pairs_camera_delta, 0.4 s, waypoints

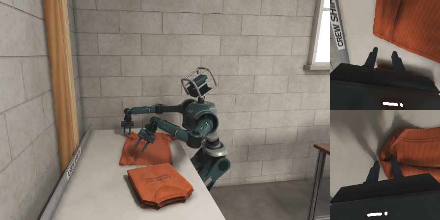R -343 220 2116, -8 97 23, 97 3 23, 32. L -166 251 1547, -51 85 16, 86 48 18, 40. Base. Camera 1527, 0 -97 -23

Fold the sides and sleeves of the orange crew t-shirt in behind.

R: position x=+0 y=+0 z=+0 rotation rx=-0.2 ry=-0.3 rz=+0.5 grip=-8 | L: position x=+0 y=+0 z=+0 rotation rx=+0.3 ry=+0.1 rz=-0.2 | base forward=+0 left=+0 turn_left=+0.0
